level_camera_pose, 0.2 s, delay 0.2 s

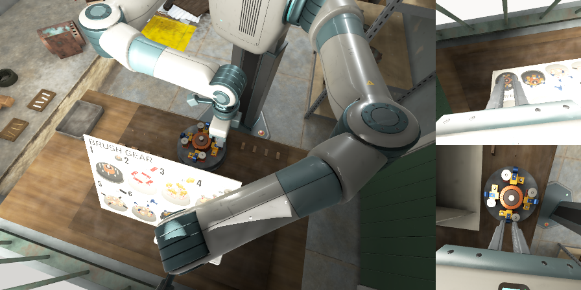R 32 605 307, 0 100 -1, 29 1 96, 20. L -39 582 2, 0 100 0, -96 0 29, 20. Base. Camera 746, 3 90 43, 100 -3 0
R508651327500600499529501596020 L490645250500600500404500529020 B500500500

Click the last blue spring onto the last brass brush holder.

R492626337500600499530501596020 L490645251
